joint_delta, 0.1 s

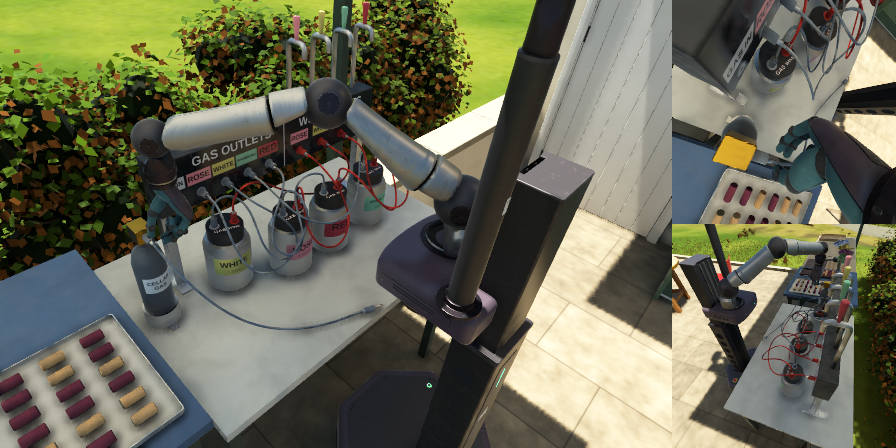R joints -34 59 28 46 -22 81 154, 522 477 324, 6 59 -80, -17 -79 -59, 18, tips 15 32 123, 23 65 125, 7 64 125, -10 40 66, -22 39 60. Torso joints 770. Base. Camera -287 766 993, 53 -57 -62, -70 -71 5

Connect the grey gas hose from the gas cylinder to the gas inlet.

R576418554654561432493502t500498501i500499501m500500501r500500499l500500500 B500500500
